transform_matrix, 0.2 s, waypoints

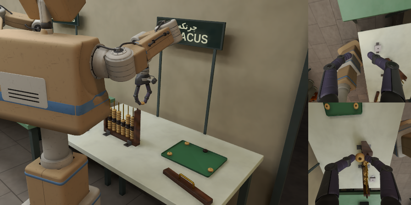R 420 -201 245, 0 -1 -100, -91 42 -1, 21, tips 0 -19 146, 0 19 146. L 359 329 284, 0 0 -100, 89 -45 0, 39, tips 0 28 146, 0 -28 147. Base. Camera -742 -667 712, 88 31 -35, 34 -94 4
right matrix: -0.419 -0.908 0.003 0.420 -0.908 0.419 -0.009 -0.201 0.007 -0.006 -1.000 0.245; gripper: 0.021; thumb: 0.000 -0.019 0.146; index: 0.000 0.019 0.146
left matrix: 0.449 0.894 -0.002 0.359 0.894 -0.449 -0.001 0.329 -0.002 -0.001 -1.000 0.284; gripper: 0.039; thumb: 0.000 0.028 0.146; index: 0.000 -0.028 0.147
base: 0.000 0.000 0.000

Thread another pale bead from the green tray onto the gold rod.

right matrix: -0.419 -0.908 0.002 0.426 -0.908 0.419 -0.004 -0.144 0.003 -0.004 -1.000 0.253; gripper: 0.007; thumb: 0.000 -0.015 0.144; index: 0.000 0.014 0.145
left matrix: 0.449 0.894 -0.002 0.359 0.894 -0.449 -0.002 0.329 -0.002 -0.001 -1.000 0.284
